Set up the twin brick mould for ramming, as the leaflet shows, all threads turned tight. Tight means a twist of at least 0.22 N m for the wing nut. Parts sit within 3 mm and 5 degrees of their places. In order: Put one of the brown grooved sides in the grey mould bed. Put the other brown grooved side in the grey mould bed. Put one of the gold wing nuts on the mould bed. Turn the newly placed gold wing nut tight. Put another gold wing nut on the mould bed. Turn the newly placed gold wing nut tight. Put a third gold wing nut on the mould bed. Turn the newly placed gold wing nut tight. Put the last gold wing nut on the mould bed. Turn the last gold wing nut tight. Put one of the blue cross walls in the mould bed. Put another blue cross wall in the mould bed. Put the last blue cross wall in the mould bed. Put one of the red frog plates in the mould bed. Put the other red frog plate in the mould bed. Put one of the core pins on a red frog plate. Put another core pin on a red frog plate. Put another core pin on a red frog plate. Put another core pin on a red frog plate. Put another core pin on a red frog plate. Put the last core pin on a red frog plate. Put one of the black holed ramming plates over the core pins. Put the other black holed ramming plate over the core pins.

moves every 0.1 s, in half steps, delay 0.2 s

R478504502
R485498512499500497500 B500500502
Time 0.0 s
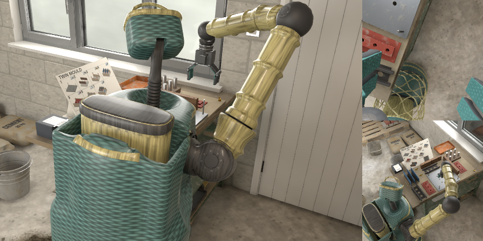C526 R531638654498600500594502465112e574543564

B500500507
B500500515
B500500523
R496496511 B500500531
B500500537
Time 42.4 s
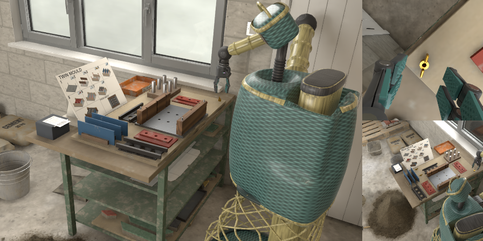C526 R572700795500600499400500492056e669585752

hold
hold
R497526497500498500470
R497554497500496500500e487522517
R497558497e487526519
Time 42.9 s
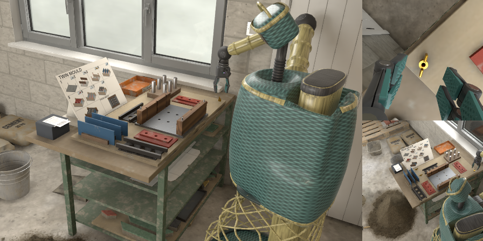C526 R572700795500600499400500492056e667586753

R499542497
R501522498
hold
hold
hold
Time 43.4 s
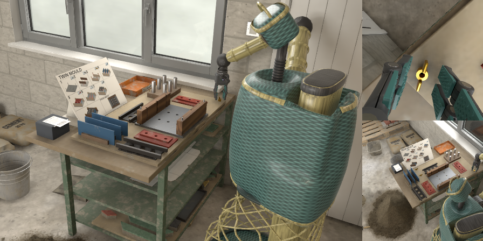C526 R571711795501600499400500491025e665590756

hold
hold
R498498499500500500474
hold
hold
hold
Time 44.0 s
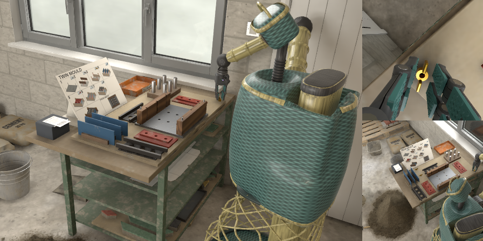C526 R571711795500600499400500491008e665590756

hold
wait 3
R501466498
R499434497
R498412495e522472476
R493408491e522472476
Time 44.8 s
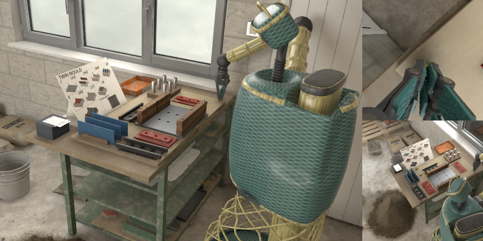C526 R571707795500600499400500491004e667587753

R487410478e514466473
R480418461e503460474
R470436438e492460476
R462456420e482460479
R458478412e473464481
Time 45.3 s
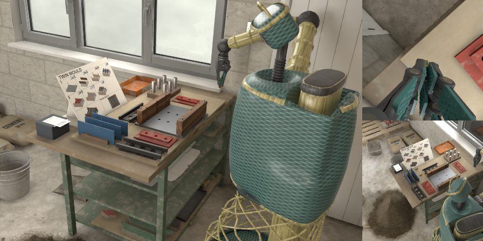C526 R568684789500600499400500491004e670578746

R457492409e467468486
R456500405e462470488
R454500404e457468488
R454500404e454468487
R456500407e452470486
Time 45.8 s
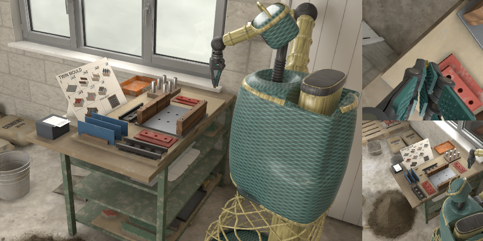C526 R556680765501600500400501491004e660568742

R459504410e450472486
R459506414e448474485
R464512425e449480488
R472516438e453486493
R483512466
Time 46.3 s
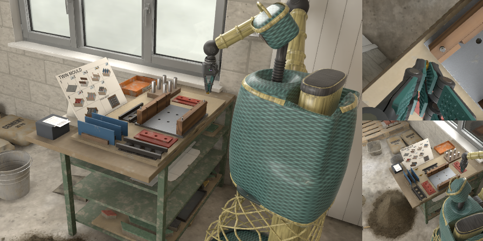C526 R544681739501600500400501491004e645559737

hold
hold
R500500500
hold
hold
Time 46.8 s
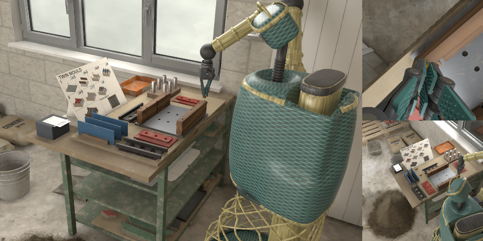C526 R542682735501600499400500491004e642558737

R499506497
R499514497
R499516497
R500514500
R500514500
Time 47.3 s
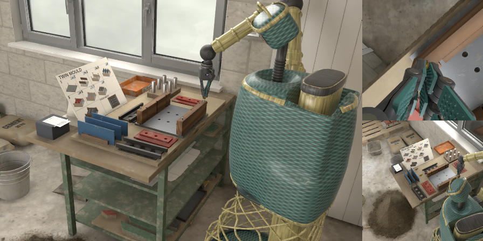C526 R542684735501600499400501491004e640559738

R500518500
R500512500
hold
hold
R498504499500500500534
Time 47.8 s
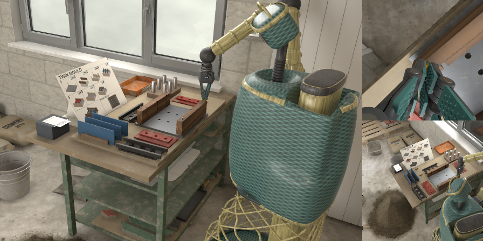C526 R542687735501600499400501491004e638559738

hold
hold
hold
hold
hold
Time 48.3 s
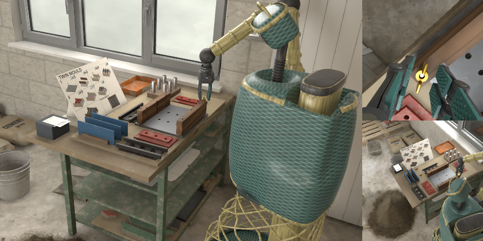C526 R542688735501600499400501491040e638559739

R496498482
R492498448
R479498437
R462498452
R452500486
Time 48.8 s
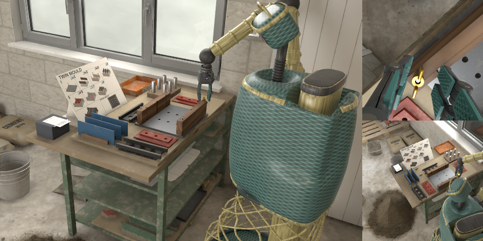C526 R540688728501600499400501491040e633556736

R449500522e465516515
R460500551
R475502572
R497500578
R520500567
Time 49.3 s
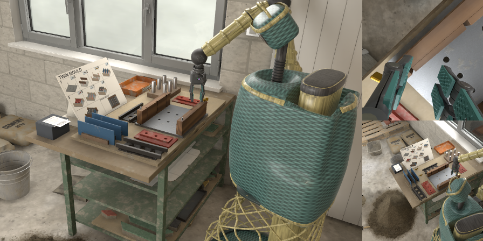C526 R529688732501600499400501491040e625559739

R538498542
R551500512
R550500480e545494493
R541500447e529486485
R523498425e504476478
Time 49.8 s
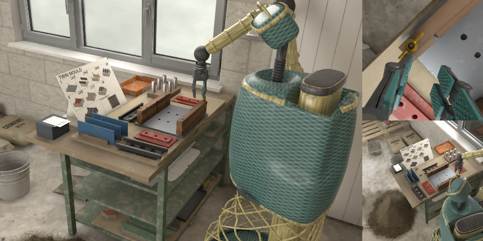C526 R537688743500600499400500491039e637562741

R503498416e477472475
R481498431e459476478
R462502454e445486486
R452502486e449500498
R448500519e462514511
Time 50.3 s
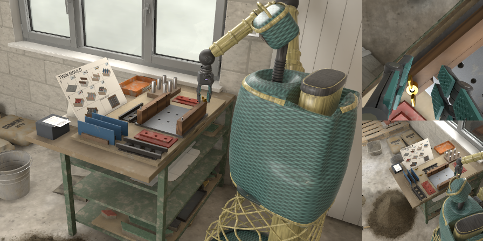C526 R539688725501600500400501491040e630556735

R458500550e482522521
R475500574e500526528
R499500578e522526527
R521500570e538522523
R537500544e547512511
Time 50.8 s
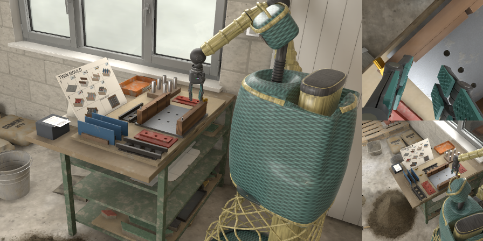C526 R529688736501600499400501491040e627561741

R549500512e551502502
R549500478e542492490
R543498448e526482482
R525498426e503474475
R501498417e477472475
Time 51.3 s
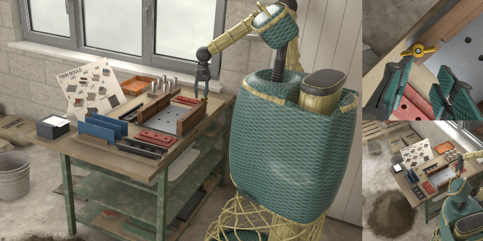C526 R539688741500600499400500491039e638561741

R479500430e456478480
R460500453e447486489
R452500486
R450500520
R458500550
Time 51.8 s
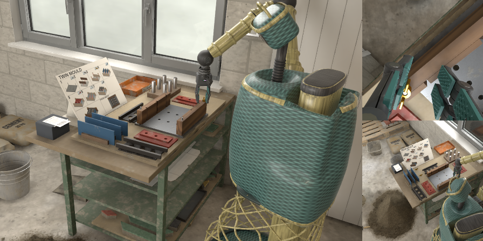C526 R536688724501600500400501491040e628556736

R475502574
R498502580
R521500570
R537498544e550516514
R549498512e554506505
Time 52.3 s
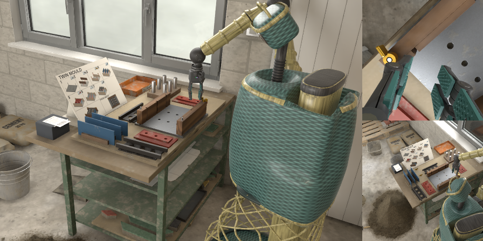C526 R531689742501600499400501491040e629562742

R549500478e542492490
R541498447e527480480
R523498425e502476477
R503498416e477472475
R481500431e456478480
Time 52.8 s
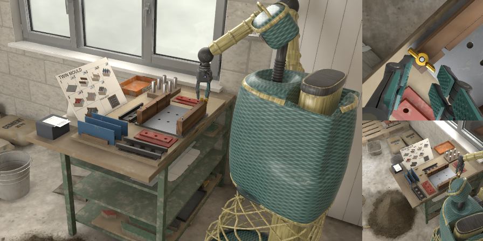C526 R541689737500600499400500491039e638560739

R460500453e447486487
R452502486e449500500
R450500520e462512511
R458500550e480522520
R475502574e501528526
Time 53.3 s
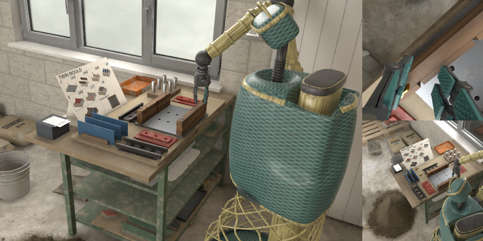C526 R533689725501600500400501491040e626557737

R496502580e522528527
R519500569e538522523
R537498544
R549498512
R549498478
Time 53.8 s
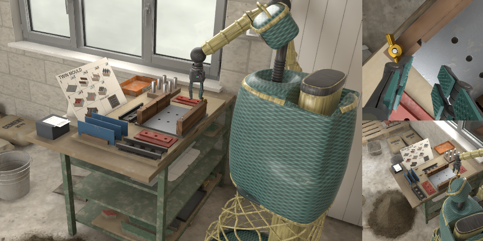C526 R532689743501600499400501491040e632564743

R543498448
R529498445
R513498466
hold
R499502502
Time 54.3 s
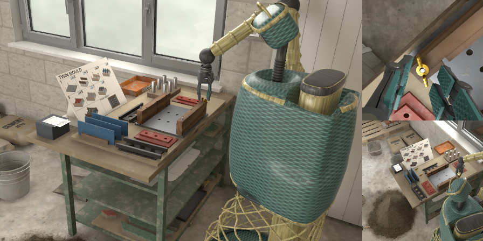C526 R542689735500600500400500491040e638560739

hold
hold
R499498497500500500460
hold
R500500500
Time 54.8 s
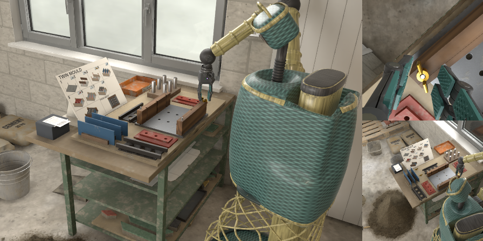C526 R542689734501600499400501491040e638560739

hold
hold
hold
R500500500500502500500
R498500499500518500500e496494494
R498500499500538500500
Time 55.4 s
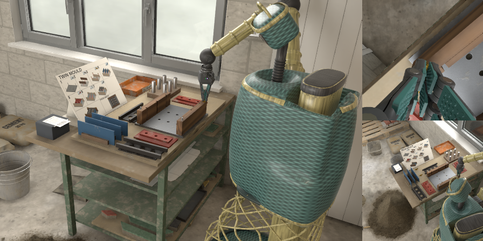C526 R542689734501600499400501491004e638560739

R498500499500546500500
R498500499500544500500
R500498500500530500500
hold
hold
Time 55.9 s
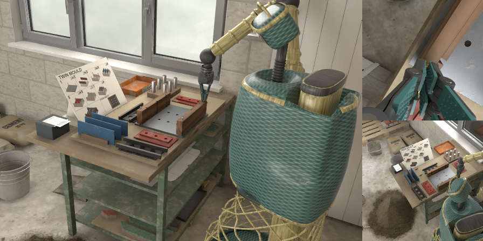C526 R542689734500600499403501523004e635555735

R498498499501504498534
hold
hold
R500500500
R496498499
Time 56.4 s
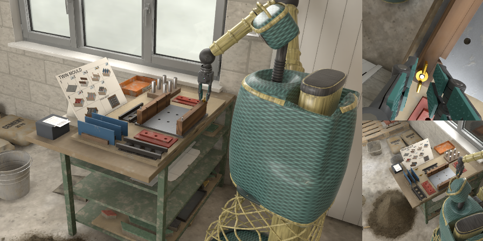C526 R542689734501600499403501525040e634555734

R473482492
R446466484499498502500e472494496
R419470476499500502500e443496494
R402484472500502500500e412496491
R391496470500504500500e398500488
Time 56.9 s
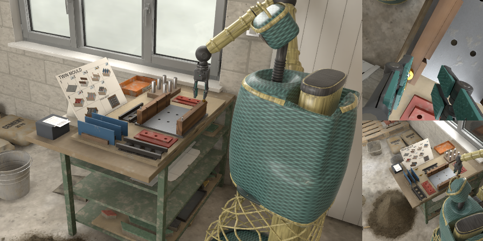C526 R531683732500600499403501525040e627554733

R390498470500504500500e397504485
R393500471500504500500e399508484
R393500471499504502500e403512481
R391500472501504503500e405516480
R391500472501504503500
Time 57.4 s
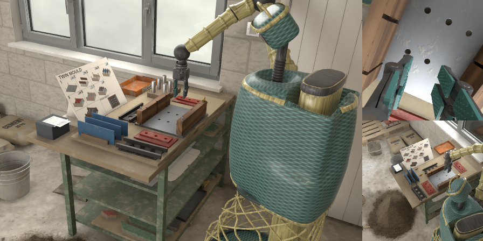C526 R502683725501600499404502529040e599555729

R391500470499506502500
R391502470
R391500470501504503500
R393500473501504503500
R393500473502504501500
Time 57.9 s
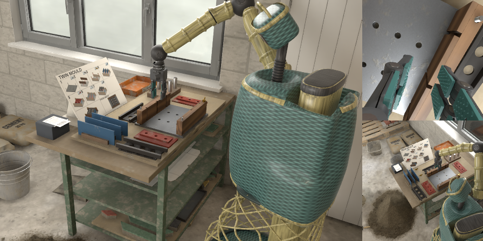C526 R472683718501600499405501533040e573561722

R393502473500506500500
R391500470499506502500
R391500470501504503500
R393500473501504503500
R393500473501504503500e422558463
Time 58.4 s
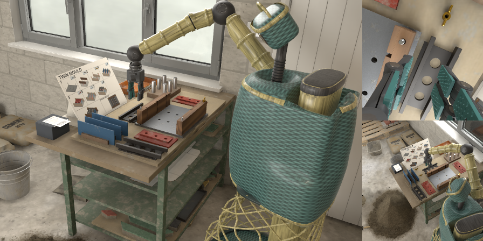C526 R443683711502600500407502537040e550572713

R393504473501504503500e422566463
R396512474502504501500
R405532475502504501500
R418554478501504503500
R445570488
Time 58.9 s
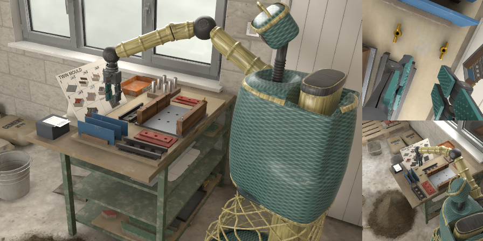C526 R415686704502600500408502540040e528591701

R472574496
R489548500
hold
hold
R502498501
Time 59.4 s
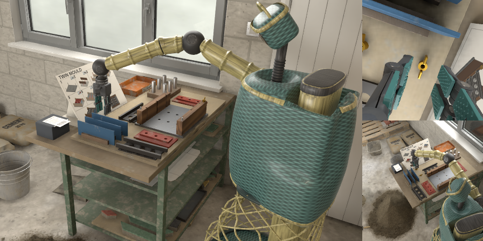C526 R406700702501600500409501541040e520604698

hold
hold
R502500501
hold
R501502503
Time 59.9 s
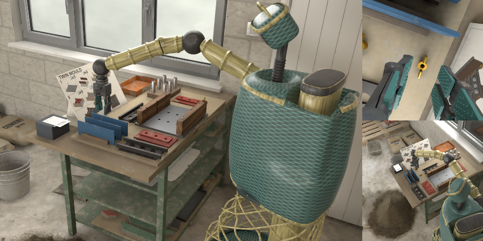C526 R407700702501600500409501541040e520603698

hold
hold
hold
R501526498500504500486
R498552499500508500500
R498560499500506500500
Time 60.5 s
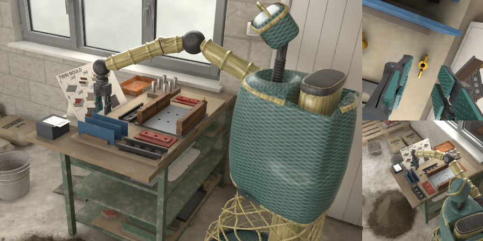C526 R407702702501600500409500542039e519604698

R500544500500504500500
R503522499
hold
R500500500
hold
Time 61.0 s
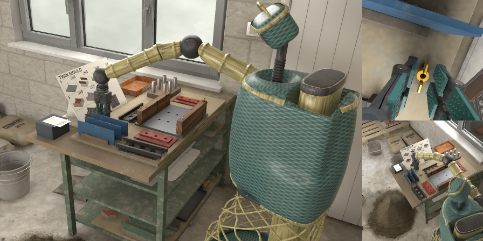C526 R407711702501600500411501545026e518609698

R500498500500500500474
hold
R500500500
hold
hold
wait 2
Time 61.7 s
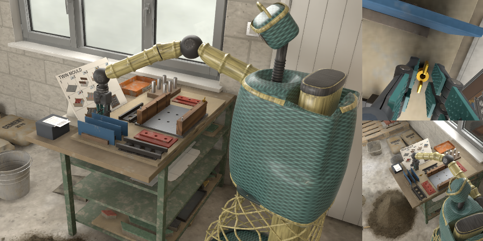C526 R407712702501600500411501545004e517609698

hold
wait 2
R500464500
R500426500
R505400504
R512400509e525450507
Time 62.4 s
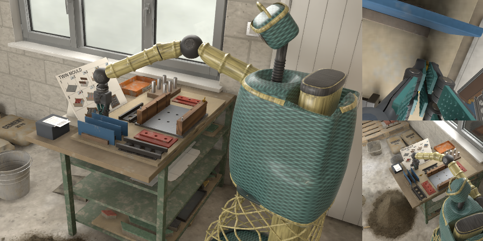C526 R406707702501600500411501545004e519605698

R528408523e537444522
R547422539
R568444553
R580468561
R586488568
